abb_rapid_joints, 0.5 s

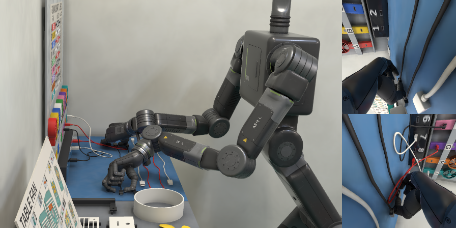R joints 15 13 -19 89 -36 -72 5, 505 -336 2, 2 -76 -65, 100 3 -1, 13, tips 15 27 106, 17 67 108, 7 44 75, -10 40 66, -21 39 59. L joints 26 4 -45 79 -39 -88 20, 504 161 2, 4 76 -64, -100 6 0, 10, tips 18 -29 105, 17 -66 108, 7 -43 74, -10 -40 66, -22 -39 60. Torso joints 341. Base. Camera 582 1598 601, -15 -96 -23, -99 14 6
T_ROB_R: MoveAbsJ [15.1,13.2,-19.5,88.9,-36.1,-72.0,4.6], vmax, fine, tool0;
T_ROB_R: g_MoveTo 13.5;
T_ROB_R: Set_thumb [15.2,27.0,105.8];
T_ROB_R: Set_index [17.2,67.2,107.5];
T_ROB_R: Set_middle [6.6,43.7,74.6];
T_ROB_R: Set_ring [-10.1,40.1,66.1];
T_ROB_R: Set_little [-21.1,38.9,59.4];
T_ROB_L: MoveAbsJ [26.0,3.7,-45.0,79.2,-38.6,-88.5,20.2], vmax, fine, tool0;
T_ROB_L: g_MoveTo 10.2;
T_ROB_L: Set_thumb [17.8,-29.2,105.3];
T_ROB_L: Set_index [17.4,-65.6,107.6];
T_ROB_L: Set_middle [6.5,-43.1,73.9];
T_ROB_L: Set_ring [-9.6,-40.4,66.0];
T_ROB_L: Set_little [-21.7,-39.0,59.7];
Set_torso [340.6];
Set_base [0.0,0.0,0.0];

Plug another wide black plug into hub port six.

T_ROB_R: MoveAbsJ [14.5,13.2,-19.6,88.6,-36.7,-71.3,5.9], vmax, fine, tool0;
T_ROB_R: g_MoveTo 4.3;
T_ROB_R: Set_thumb [17.5,32.4,106.4];
T_ROB_R: Set_index [18.6,59.1,107.7];
T_ROB_R: Set_middle [6.6,43.7,74.7];
T_ROB_R: Set_ring [-10.1,40.1,65.3];
T_ROB_R: Set_little [-20.8,38.8,59.5];
T_ROB_L: MoveAbsJ [25.7,4.0,-45.2,78.7,-38.8,-88.0,20.7], vmax, fine, tool0;
T_ROB_L: g_MoveTo 2.9;
T_ROB_L: Set_thumb [17.8,-33.2,106.2];
T_ROB_L: Set_index [17.7,-58.7,107.7];
T_ROB_L: Set_middle [5.8,-43.3,73.5];
T_ROB_L: Set_ring [-9.7,-40.7,65.8];
T_ROB_L: Set_little [-21.5,-39.1,59.3];
